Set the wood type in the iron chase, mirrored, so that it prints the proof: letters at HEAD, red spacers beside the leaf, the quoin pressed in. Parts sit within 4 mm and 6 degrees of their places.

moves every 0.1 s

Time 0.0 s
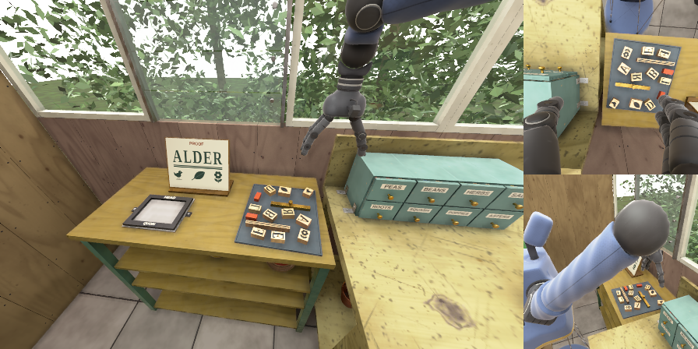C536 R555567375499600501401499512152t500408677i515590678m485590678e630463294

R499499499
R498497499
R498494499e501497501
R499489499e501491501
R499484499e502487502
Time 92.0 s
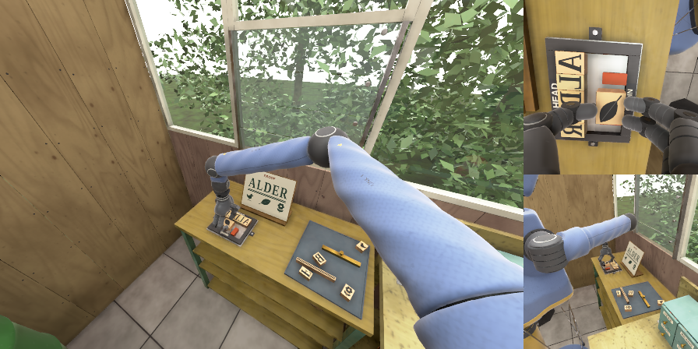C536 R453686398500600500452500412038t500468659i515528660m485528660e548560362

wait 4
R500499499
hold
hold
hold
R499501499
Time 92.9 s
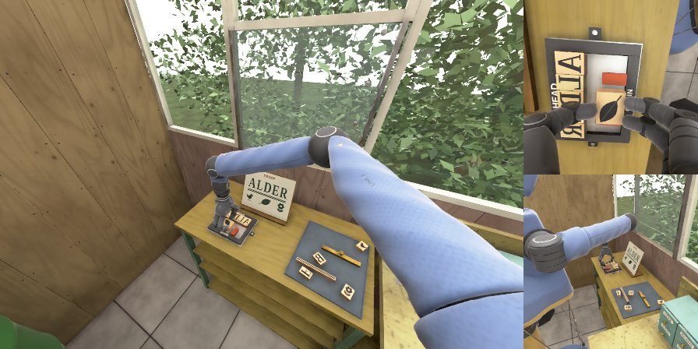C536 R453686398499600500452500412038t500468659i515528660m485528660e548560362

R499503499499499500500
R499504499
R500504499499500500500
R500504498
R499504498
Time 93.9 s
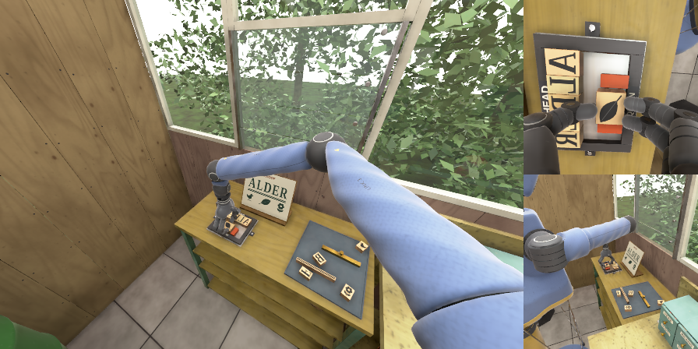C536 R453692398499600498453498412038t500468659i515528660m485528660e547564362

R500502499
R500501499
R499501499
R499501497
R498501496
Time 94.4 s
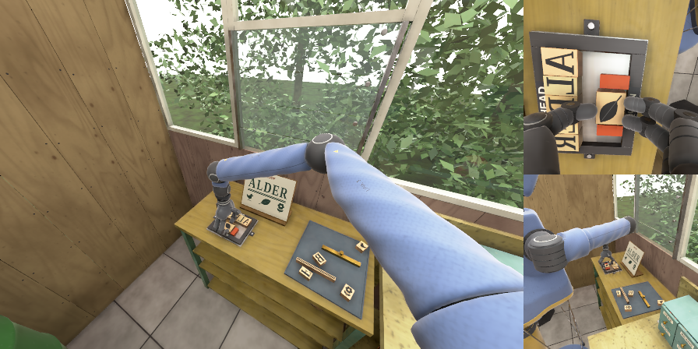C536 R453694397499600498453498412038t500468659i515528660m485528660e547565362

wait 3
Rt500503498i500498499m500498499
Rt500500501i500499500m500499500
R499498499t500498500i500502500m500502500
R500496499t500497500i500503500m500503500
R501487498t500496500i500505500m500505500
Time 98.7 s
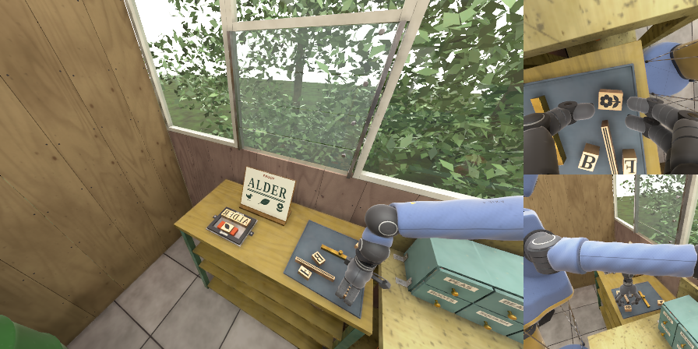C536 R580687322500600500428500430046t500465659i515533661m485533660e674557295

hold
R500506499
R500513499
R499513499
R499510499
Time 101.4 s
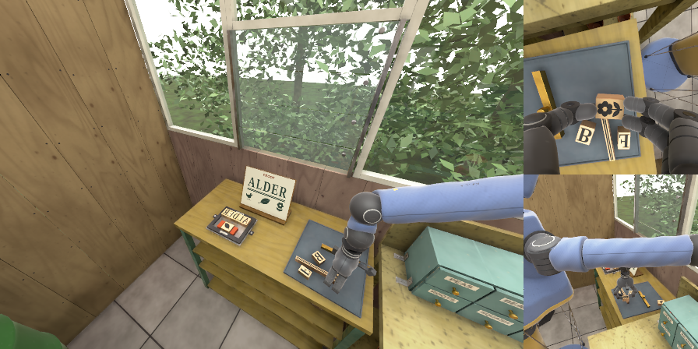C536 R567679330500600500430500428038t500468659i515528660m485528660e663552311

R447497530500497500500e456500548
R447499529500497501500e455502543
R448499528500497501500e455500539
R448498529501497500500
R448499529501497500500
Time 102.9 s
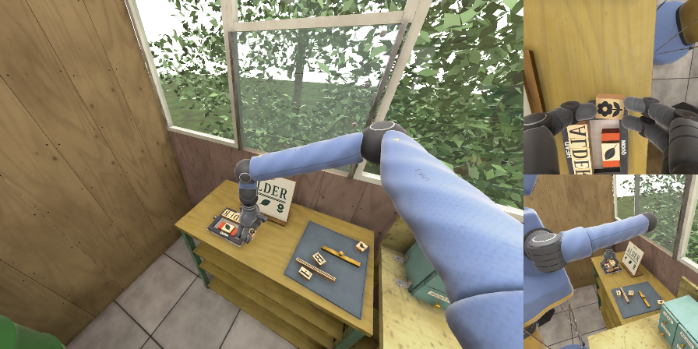C536 R482680380500600499444499417038t500468659i515528660m485528660e580555360

R448501528501497500500e448506507
R447498530501497501500
R447500529501497500500
R448500529501497500500
R449502529501497501500e442505497
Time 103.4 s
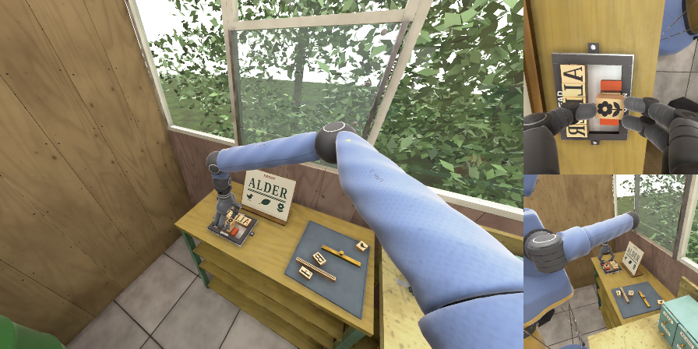C536 R453680397500600499449499414038t500468659i515528660m485528660e549557362

R452506527502497501500i500495499m500495498
R462510521502498500500
R476514512
R489512506
R498506502
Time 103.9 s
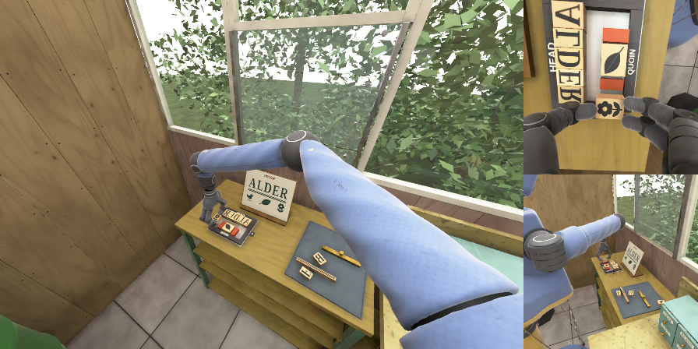C536 R436686406500600499452499412038t500468659i515528661m485528660e527562359

R501500500501499501500
R501499499
R501499499501500500500
hold
hold
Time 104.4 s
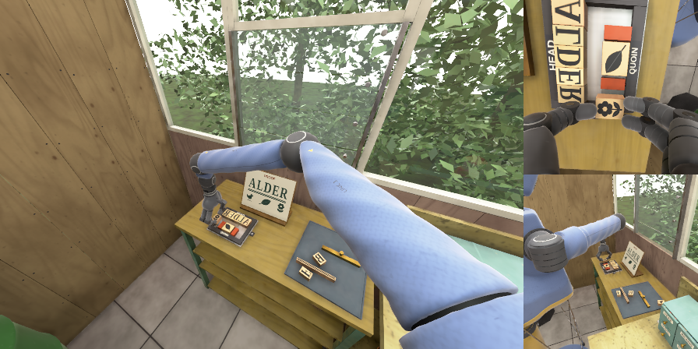C536 R436687407500600500452500412038t500468659i515528661m485528660e527562360

hold
hold
R502499498
hold
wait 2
R500500498499500500500
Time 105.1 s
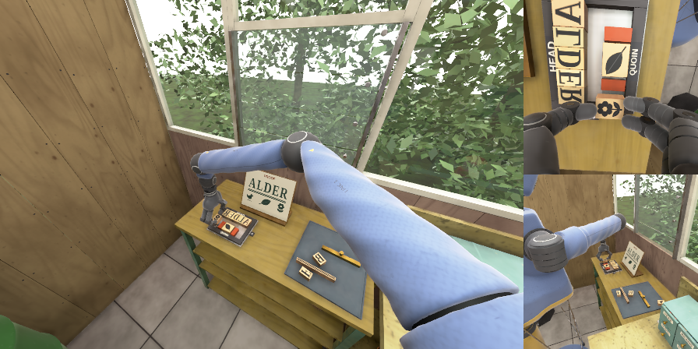C536 R437687407500600500452500412038t500468659i515528661m485528660e528562360

R500501498
R500503498499500499500
R500503499
R499503499
R500502499
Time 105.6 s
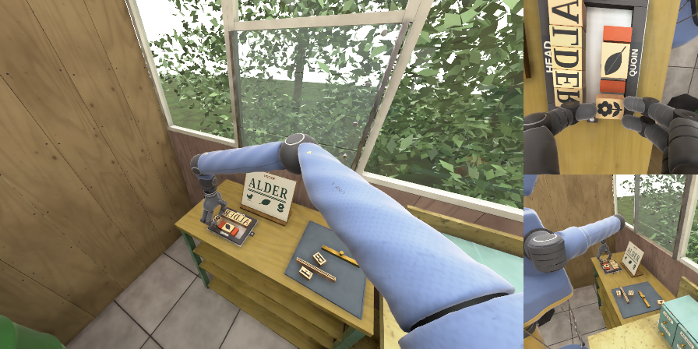C536 R437689406500600499452499412038t500468659i515528661m485528660e526564359

R500502498
R500503499
R501502498
R503500497
R505499496
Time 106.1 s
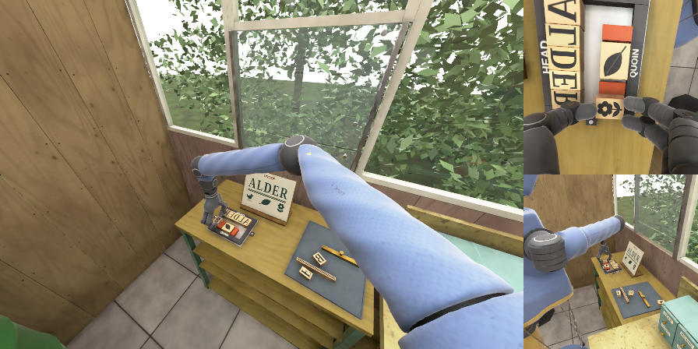C536 R437691406500600499452499412038t500468659i515528661m485528660e527565359

R505500496
R504500497
R502501498
R500503499
R499504499
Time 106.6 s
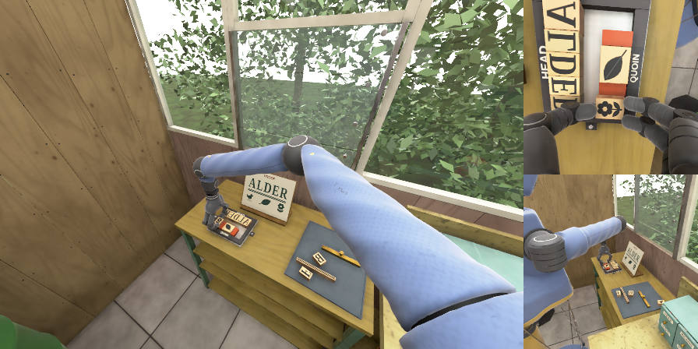C536 R439692405500600499452499412038t500468659i515528661m485528660e529566360

R499503499
R500501499
R500501499
R499501499
R499501499
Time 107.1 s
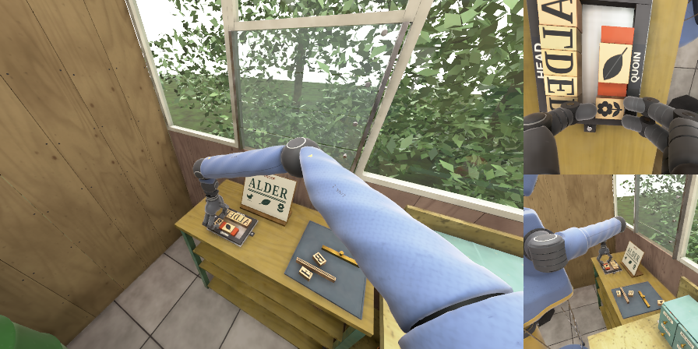C536 R438694405500600499452499412038t500468659i515528661m485528660e528567359

R499501497
R499500496
R499499498
hold
hold
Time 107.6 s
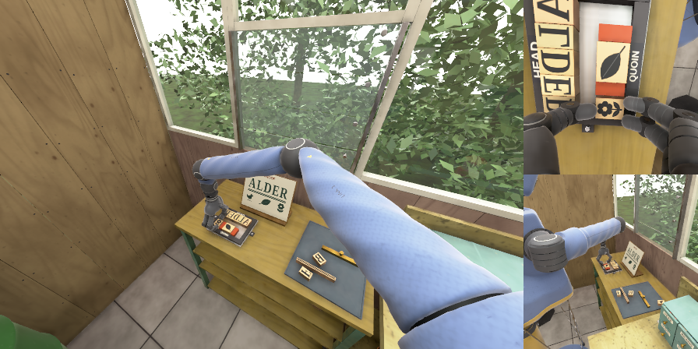C536 R438694405500600499452499412038t500468659i515528661m485528660e527567359

hold
Rt500503499i500498499m500497499
R500498499t500500501i500499500m500499500
Rt500498500i500502500m500502500
R500496499t500497500i500503500m500503500
R502488499t500495499i500506500m500506500
R506479498500501500500t500498500
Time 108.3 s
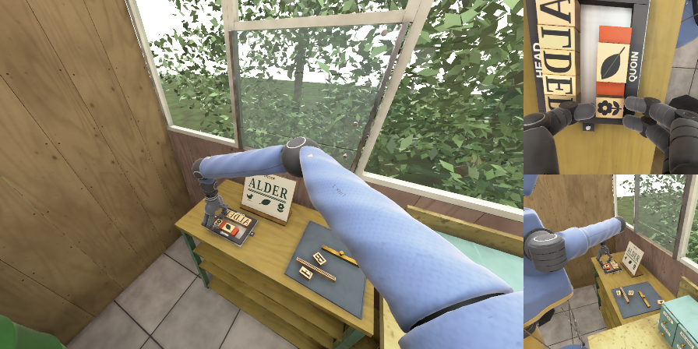C536 R438692405500600499452499412043t500465659i515530661m485531660e528566360

R520473495500502500500
R536473491500503500500t500501500e541480508
R551481491500504500500
R557490489499504500500
R560496488499504500500
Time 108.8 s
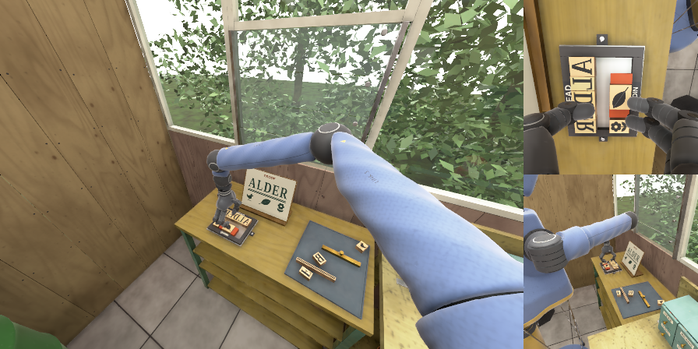C536 R459681401500600500447500415047t500465659i515534661m485534660e553557363

R560499488499505500500i500500499
R559500488499505500500e559498496
R558499488499505500500e556496493
R558499488499505499500e554498491
R558499488500505499500e555498489
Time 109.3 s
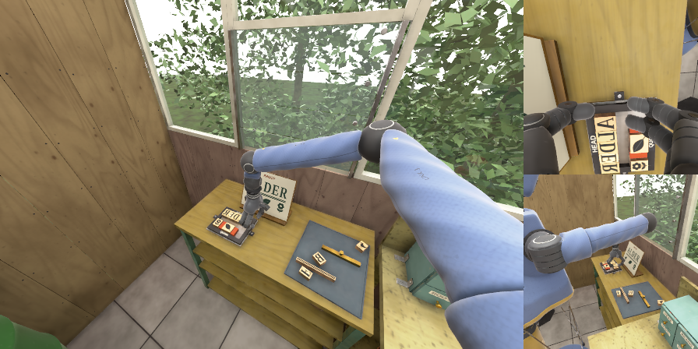C536 R491680395500600500439499421047t500465659i515533660m485534660e586554359

R558499488500504499500e554498486
R558498489499504500500e553497483
R558501488499505500500e553500480
R558498489500505499500e551498479
R558499488499505499500e549499477
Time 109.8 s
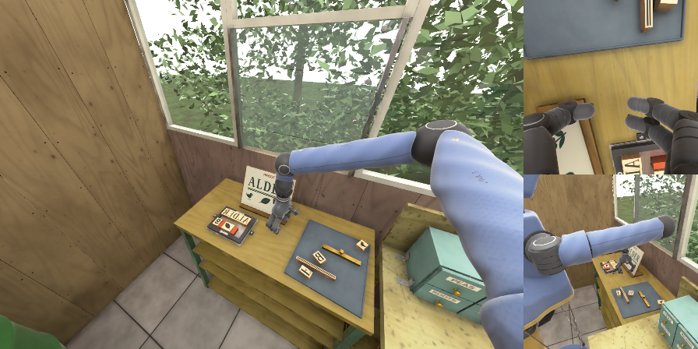C536 R524680388500600500432500426047t500465659i515533660m485534660e616552349

R557497489499505500500e549497474
R557501487500505499500e548501472
R558498489500504499500e546499470
R558499489499504500500e544500468
R557499489500505500500e543498466
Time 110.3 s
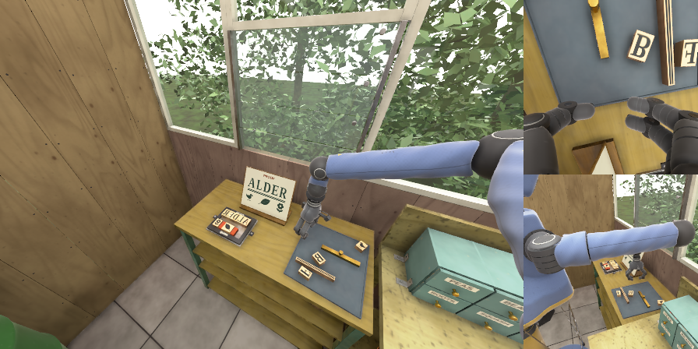C536 R557681382499600499426499433047t500465659i515533660m485534660e642551332

R557498489500505499500e541499465
R557498488500505499500e538501464
R558499488500505499500e536499463
R558499488500505500500e533500462
R557499489500504500500e532501461
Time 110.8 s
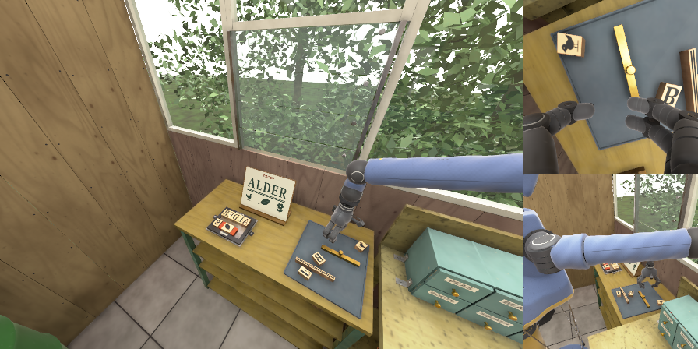C536 R589681377499600500420499440047t500465659i515533660m485534660e663550311

R557500488500504499500e529502462
R554503489500504499500e525503465
R548508490500504499500e521506469
R534511493
R519513496500501499500
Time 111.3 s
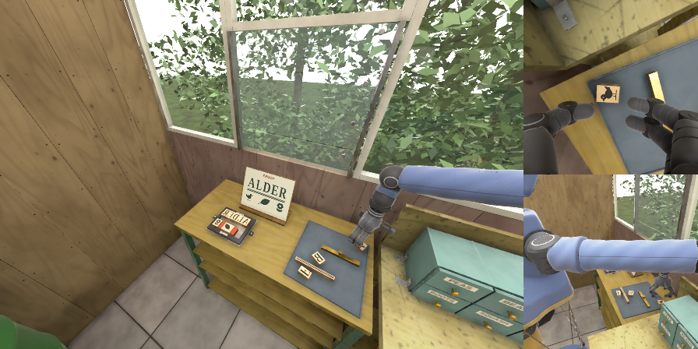C536 R616685372500600500416500445047t500465659i515533660m485534660e675552294

R506508498
hold
hold
R499498499
hold
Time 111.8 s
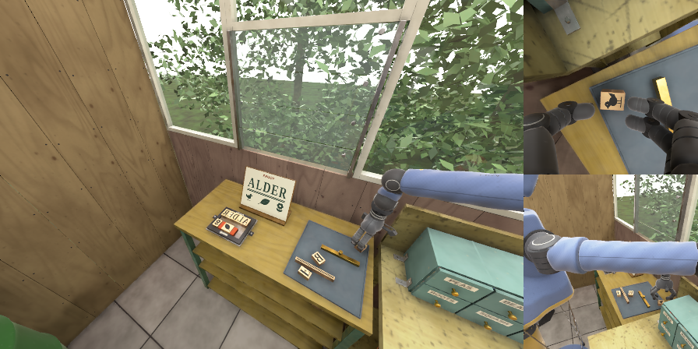C536 R618687371500600500416500445047t500465659i515533660m485534660e676553293

R498498500
hold
hold
hold
R498506498
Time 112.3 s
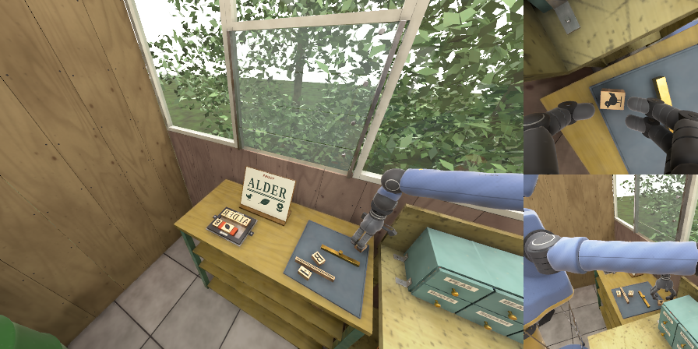C536 R618687371500600500416500446047t500465659i515533660m485534660e675553293

R497512497
R498513498
R499510499
R498507499
R498504499
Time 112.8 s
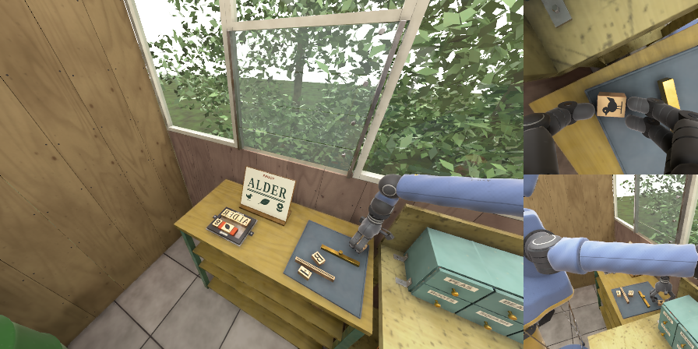C536 R618694371500600500416500446047t500465659i515533660m485534660e675556294

hold
hold
hold
Rt500504500i500495500m500495500
hold
Ri500495500m500495500
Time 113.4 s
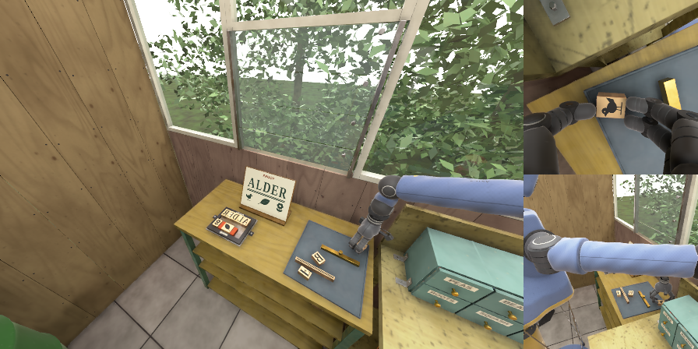C536 R618694371500600500416500446041t500467659i515530660m485531660e675557294

Rt500505500i500495500m500495500
Rt500501500i500499500m500499500
Rt500503499m500498499
Rt500503498i500499499
Rt500504498i500498499m500497499
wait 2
R499493499
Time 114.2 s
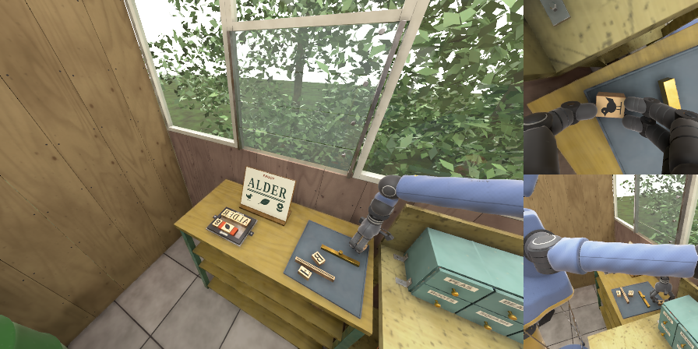C536 R618694371500600500416500446038t500468659i515529660m485529660e675557294

R499483499e502491497
R489473501500499500500t500505498i500496499m500496499
R471467503500498500500
R454473504500496500500
R444484507500495500500e476494534
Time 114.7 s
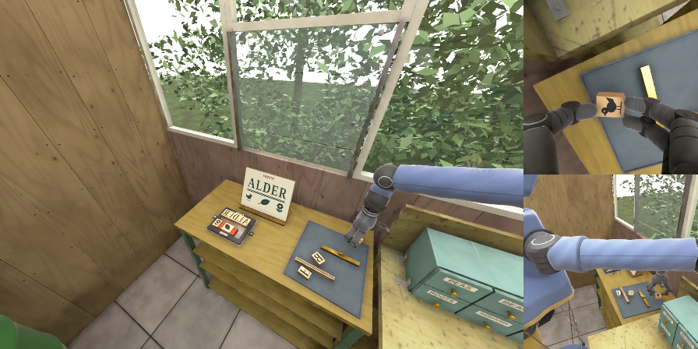C536 R606682372500600501418500443038t500469659i515529660m485529660e672551298

R438493507499494500500e470497541
R437497507500494500500e469500540
R437498506500494500500e466502540
R437499505500494500500e463503540
R437498507500494500500e462505538
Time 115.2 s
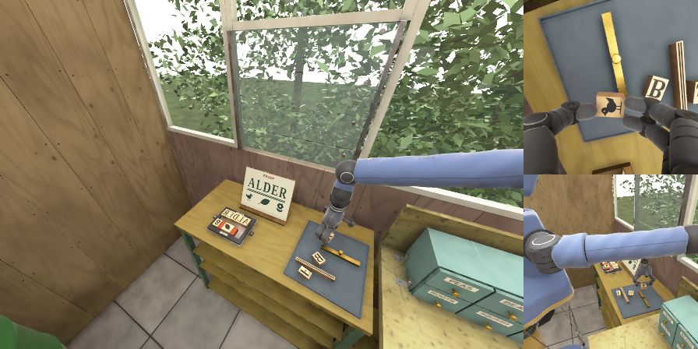C536 R573681376501600500425500434038t500469659i515529660m485529660e654550321

R437498507500494501500e460505536
R437499506500494501500e457503535
R437498507501494500500
R436499506500493500500
R437498507500494500500
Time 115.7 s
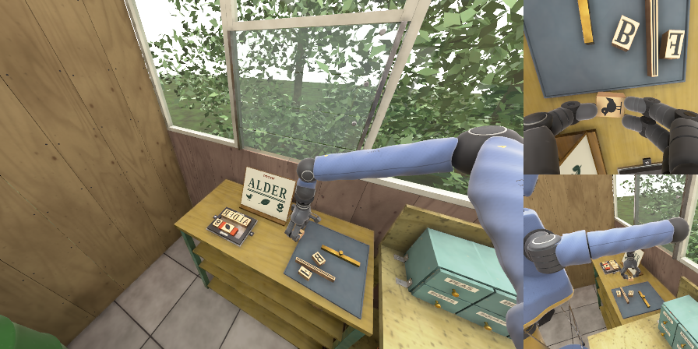C536 R538681380500600500434500425038t500469659i515529660m485529660e628552342

R437498507501494500500e451505527
R437499506501494501500e450503524
R437499506500494501500e447503523
R437498507500494500500e444503521
R436498507501494500500
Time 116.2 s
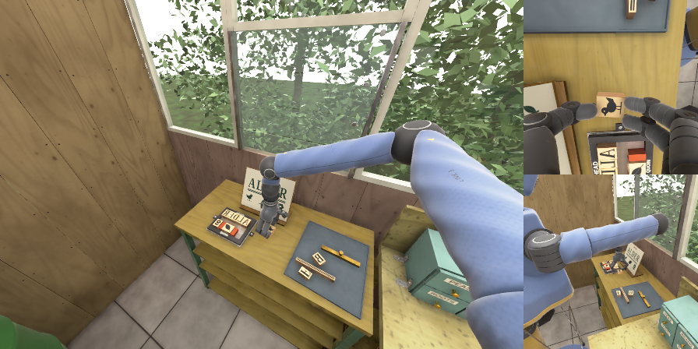C536 R504681385500600500443500418038t500469659i515529660m485529660e598553356

R437501505501494500500
R439500507501494501500
R442505506500494501500e447509509
R453510505501496500500e454510507
R469514503501498500500e468512504
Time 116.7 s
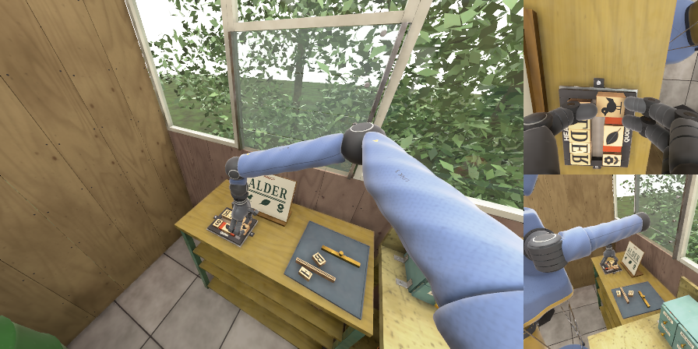C536 R473684389500600500451500413038t500469659i515529660m485529660e569557362

R485513500
R495504500
hold
hold
hold
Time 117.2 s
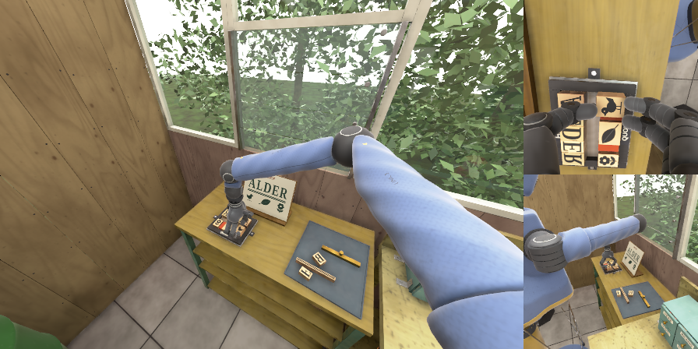C536 R469687389500600500452500412038t500469659i515529660m485529660e565559362

R498500499500500501500
R498501499500500502500
R499502500500500502500
R500503500
R499503499
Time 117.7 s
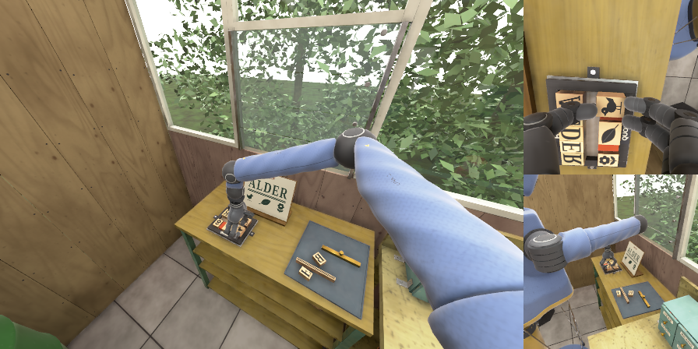C536 R469688389498600500452499412038t500469659i515529660m485529660e567561362

R498503499
R498503499
R499503499
R499502499
R497501500
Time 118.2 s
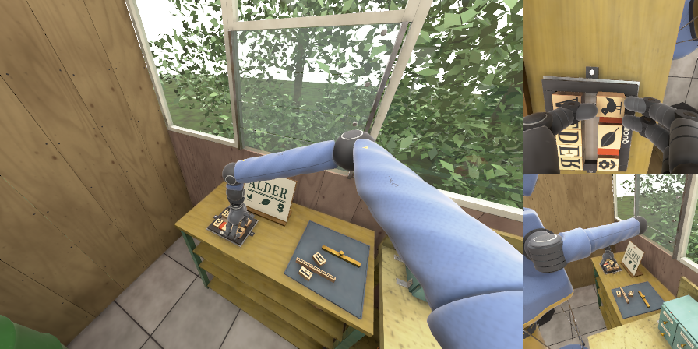C536 R468690389498600500452499412038t500469659i515529660m485529660e567562362

R495499501
R495499501
R496500501
R498502500
R499503499
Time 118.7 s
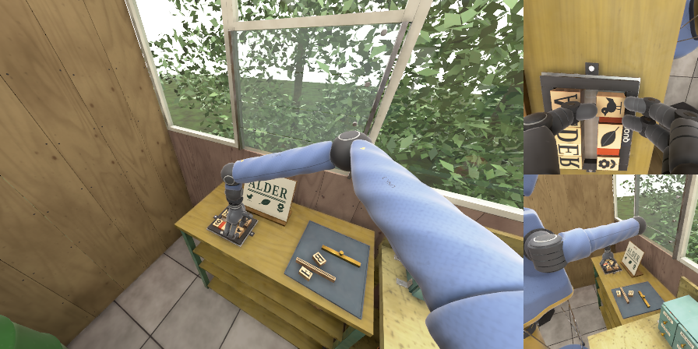C536 R467691390498600500452499412038t500469659i515529660m485529660e565563362

R499503499
R499503499
R499504499
R498504498
R498502497
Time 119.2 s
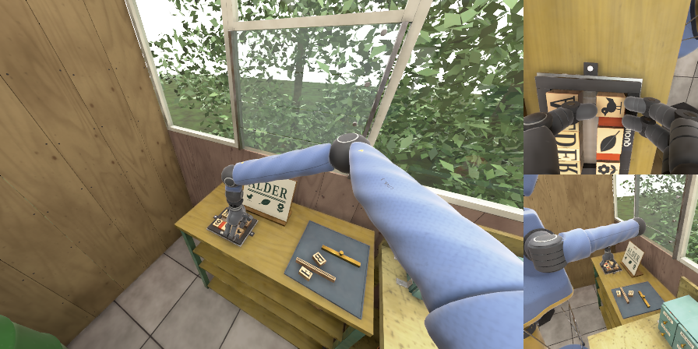C536 R467694390498600500452499412038t500469659i515529660m485529660e564565362

R498500497
R498500498
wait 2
R499499499t500503499i500498499m500498499
R499498499t500499500i500499500m500499500
Rt500498500i500502500m500502500
R499496499t500497500i500503500m500503500
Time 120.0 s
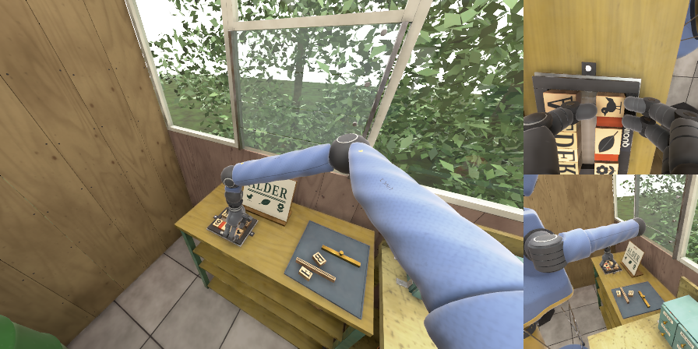C536 R466694389497600500452499412038t500468659i515529660m485529660e564565362

R500488498t500497500i500504500m500505500
R503480497
R515474491
R529473484
R542481478499501499500t500501500e542484495
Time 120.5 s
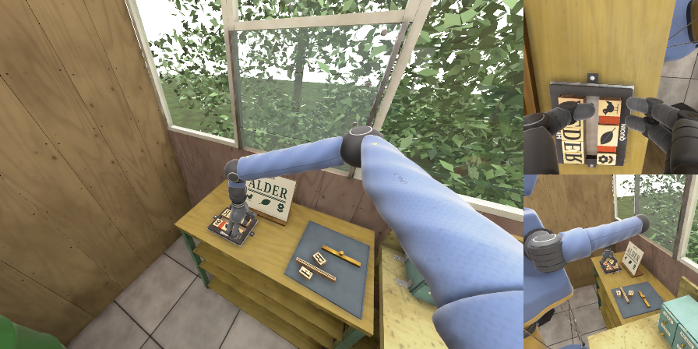C536 R472685387497600501452499412045t500465659i515532660m485533661e574558361

R549489475e547490492
R551495473499501499500e552495490
R552498473e552498487
R551500473499501499500e551498485
R550500473m500499500e550499483
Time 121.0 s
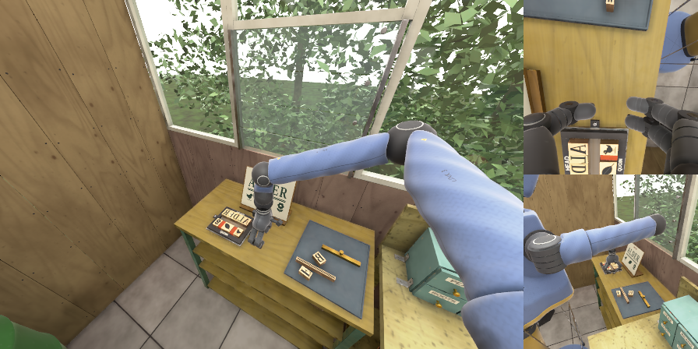C536 R501680371498600500450499413044t500466659i515532660m485533661e601553355

R550498474499501499500e550496481
R551500473e548496479
R551500472500501499500
R550499473500502499500
R551500473
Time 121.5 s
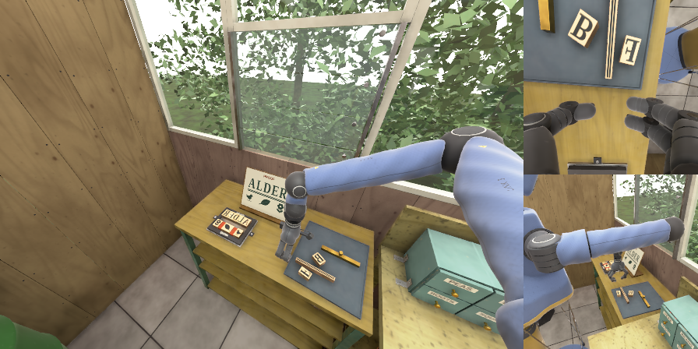C536 R530682357499600501448500414044t500466659i515532660m485533661e628553342

R550501474499501499500e547500468
R546504475e543500468
R541507478e537503470
R528511485500501499500
R516513490
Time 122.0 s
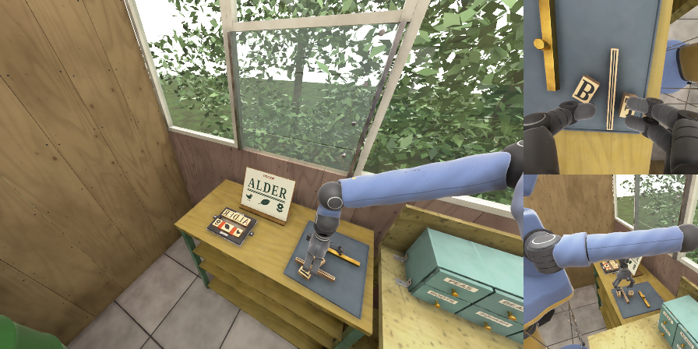C536 R553685345499600501447500415044t500466659i515532660m485533661e649554327

R506509495
hold
hold
hold
R499500499t500505500i500496500m500495500
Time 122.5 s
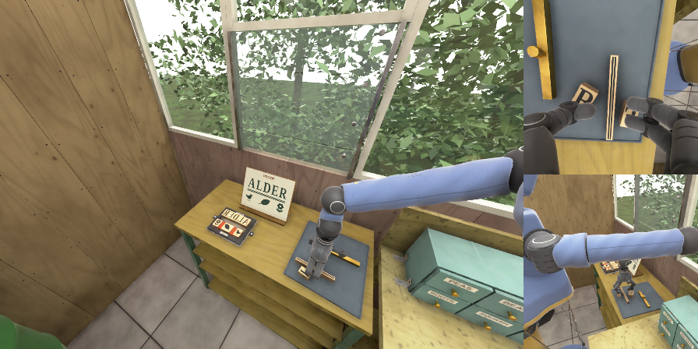C536 R555688344500600500447500415044t500466659i515532660m485533661e650556325

R499502500t500513500i500488500m500487500
R499502500i500488500
R498502499t500510500i500488500m500488500
R498502499t500506500i500495500m500494500
R499502499t500494499i500499499m500499499
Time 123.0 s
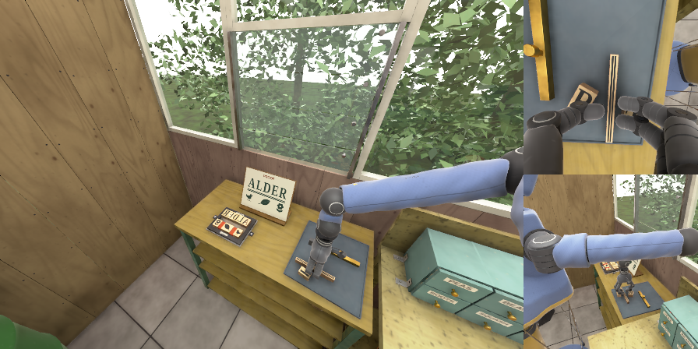C536 R555689344500600500447500415016t500480659i515519660m485518661e650557326

R499502500500499500500t500497499i500498499m500497499
R499502500t500501500i500498500m500499500
R499502499t500502500i500499500m500499500
R499503499t500504499i500498500m500498499
R498505499t500501500i500499500m500499500
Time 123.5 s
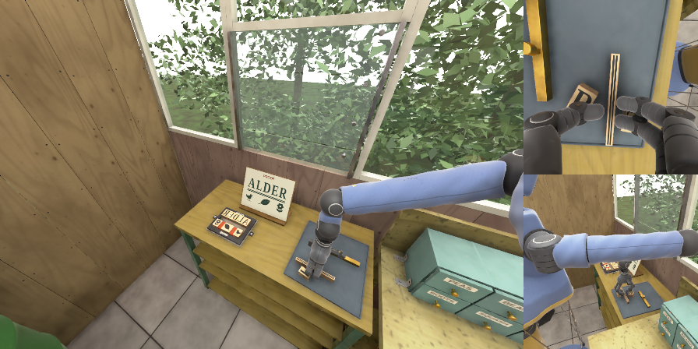C536 R555691344500600500447500415015t500479658i515517660m485516660e650558326

R498507499t500503499i500498499m500498499
R499507499t500501500i500500501m500501500
R499505499t500502500
hold
hold
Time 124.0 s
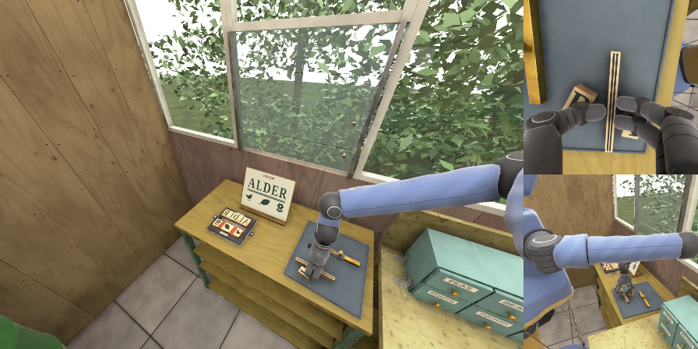C536 R554695344500600500447500415012t500482658i515517660m485515659e649561326

Rm500502502
hold
Rt500504501i500495500m500498502
Rm500496501
Rt500505500i500494499
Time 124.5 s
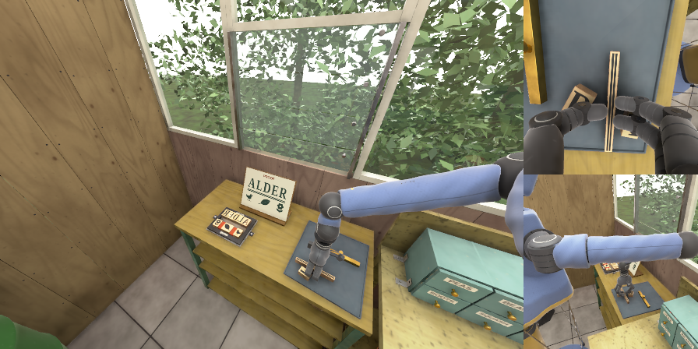C536 R554695344500600500447500415007t500485659i515514661m485514659e649561326

Rt500500499i500499500m500496501
Ri500499499m500496501
Rm500496501
Ri500498499m500501501
R500500499t500503499i500497499m500501500
Rt500505498i500496498m500500499
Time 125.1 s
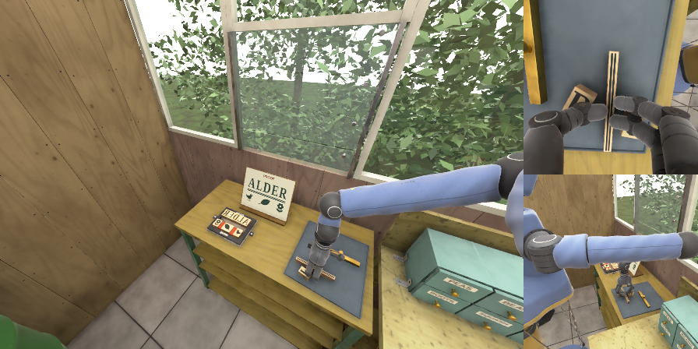C536 R555695344500600500447500415005t500484659i515513661m485509659e650561326

Rt500506498i500495498m500499499
Rm500498499
Ri500494497
R499498499
R499490499
R496479500
R485470507
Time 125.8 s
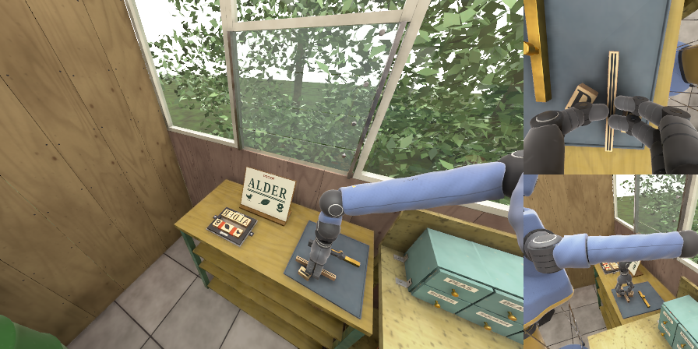C536 R554690344500600500447500415003t500485659i515514661m485507658e650558326

R472468516e478479518
R459476525e465482528
R451487530500499500500e456491532
R448494531
R448498531500499500500
